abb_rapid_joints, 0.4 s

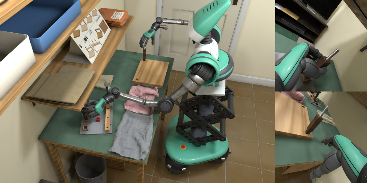R joints 32 74 -23 86 118 -65 -67, 509 -385 86, 10 16 -98, 50 84 18, 96, tips 15 -12 123, 21 104 125, 4 107 125, -12 107 121, -28 104 102. L joints 44 21 -14 66 -48 -61 156, 722 467 116, 93 28 -25, 29 -96 -1, 20, tips 15 -27 125, 21 -62 127, 4 -62 125, -13 -62 122, -26 -62 109. Torso joints 197. Base. Camera 133 1469 1286, 18 -72 -67, -97 -25 0
T_ROB_R: MoveAbsJ [31.8,73.7,-22.6,86.4,117.7,-64.7,-67.0], vmax, fine, tool0;
T_ROB_R: g_MoveTo 96.0;
T_ROB_R: Set_thumb [15.2,-12.2,122.9];
T_ROB_R: Set_index [21.3,104.2,124.8];
T_ROB_R: Set_middle [4.3,106.7,125.1];
T_ROB_R: Set_ring [-12.4,107.2,121.2];
T_ROB_R: Set_little [-28.1,104.1,102.1];
T_ROB_L: MoveAbsJ [44.2,20.8,-13.7,66.3,-48.4,-60.7,156.3], vmax, fine, tool0;
T_ROB_L: g_MoveTo 19.5;
T_ROB_L: Set_thumb [15.2,-27.4,124.6];
T_ROB_L: Set_index [20.8,-61.8,126.9];
T_ROB_L: Set_middle [4.1,-62.1,125.2];
T_ROB_L: Set_ring [-12.7,-61.6,122.2];
T_ROB_L: Set_little [-26.5,-62.3,109.4];
Set_torso [197.1];
Set_base [0.0,0.0,0.0];

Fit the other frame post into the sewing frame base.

T_ROB_R: Set_thumb [15.1,-12.3,122.8];
T_ROB_R: Set_index [21.3,105.8,123.8];
T_ROB_R: Set_middle [4.4,106.8,125.1];
T_ROB_R: Set_ring [-12.3,107.1,121.2];
T_ROB_R: Set_little [-28.7,104.3,102.2];
T_ROB_L: MoveAbsJ [44.4,21.0,-12.8,69.0,-47.0,-62.0,153.2], vmax, fine, tool0;
T_ROB_L: g_MoveTo 4.9;
T_ROB_L: Set_thumb [16.2,-42.6,120.6];
T_ROB_L: Set_index [20.4,-55.4,125.3];
T_ROB_L: Set_middle [4.2,-58.9,124.0];
T_ROB_L: Set_ring [-12.3,-58.4,121.1];
T_ROB_L: Set_little [-26.5,-62.4,109.4];
Set_base [-0.1,0.0,0.0];
